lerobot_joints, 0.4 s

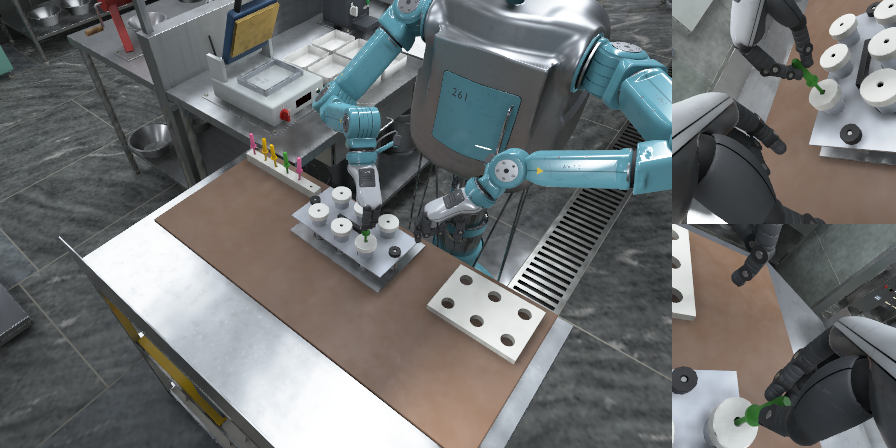R joints 47 22 -47 107 40 -82 11, 474 -47 1034, 4 -3 -100, 70 71 0, 4, tips 16 35 124, 21 55 125, 4 54 126. L joints 102 46 -114 122 58 -42 46, 425 105 1049, 0 0 -100, -70 71 0, 46, tips 15 -5 125, 15 -88 126, 6 -43 74. Torso joints 412. Base. Camera 1056 378 1798, -51 -45 -73, -65 76 -2
{"right_j1.pos": 46.8, "right_j2.pos": 21.6, "right_j3.pos": -47.1, "right_j4.pos": 107.3, "right_j5.pos": 40.1, "right_j6.pos": -81.7, "right_j7.pos": 10.9, "right_grip.pos": 4, "right_thumb_x.pos": 15.8, "right_thumb_y.pos": 35.4, "right_thumb_z.pos": 124.1, "right_index_x.pos": 20.7, "right_index_y.pos": 55.0, "right_index_z.pos": 125.2, "right_middle_x.pos": 4.0, "right_middle_y.pos": 53.8, "right_middle_z.pos": 125.7, "left_j1.pos": 101.8, "left_j2.pos": 45.6, "left_j3.pos": -114.2, "left_j4.pos": 121.8, "left_j5.pos": 58.3, "left_j6.pos": -41.8, "left_j7.pos": 46.1, "left_grip.pos": 48, "left_thumb_x.pos": 15.4, "left_thumb_y.pos": -4.8, "left_thumb_z.pos": 124.7, "left_index_x.pos": 15.1, "left_index_y.pos": -88.5, "left_index_z.pos": 125.7, "left_middle_x.pos": 6.1, "left_middle_y.pos": -43.2, "left_middle_z.pos": 73.9, "t1.pos": 412.4, "forward.pos": 0.0, "left.pos": 0.0, "turn_left.pos": 0.0}

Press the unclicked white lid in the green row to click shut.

{"right_j1.pos": 43.9, "right_j2.pos": 21.9, "right_j3.pos": -48.3, "right_j4.pos": 105.4, "right_j5.pos": 38.0, "right_j6.pos": -77.5, "right_j7.pos": 9.6, "right_grip.pos": 0, "right_thumb_x.pos": 15.4, "right_thumb_y.pos": 42.1, "right_thumb_z.pos": 122.1, "right_index_x.pos": 20.3, "right_index_y.pos": 51.2, "right_index_z.pos": 123.9, "right_middle_x.pos": 4.6, "right_middle_y.pos": 50.3, "right_middle_z.pos": 124.3, "left_j1.pos": 101.8, "left_j2.pos": 45.6, "left_j3.pos": -114.2, "left_j4.pos": 121.8, "left_j5.pos": 58.3, "left_j6.pos": -41.8, "left_j7.pos": 46.1, "left_grip.pos": 48, "left_thumb_x.pos": 15.3, "left_thumb_y.pos": -4.8, "left_thumb_z.pos": 124.7, "left_index_x.pos": 15.2, "left_index_y.pos": -88.7, "left_index_z.pos": 125.7, "left_middle_x.pos": 6.1, "left_middle_y.pos": -43.2, "left_middle_z.pos": 73.6, "t1.pos": 412.4, "forward.pos": 0.0, "left.pos": -0.2, "turn_left.pos": 0.0}
